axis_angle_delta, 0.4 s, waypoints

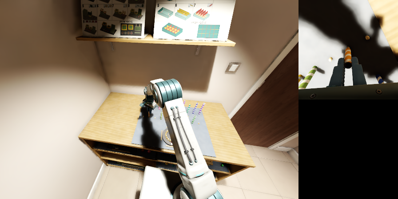R 582 282 888, 0 0 -100, 42 91 0, 12. Base. Camera 6 167 1549, 73 15 -66, 20 -98 0

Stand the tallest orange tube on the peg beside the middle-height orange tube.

position: -6.9 -12.6 3.5; gripper: 1.0
base: 0.0 0.0 0.0
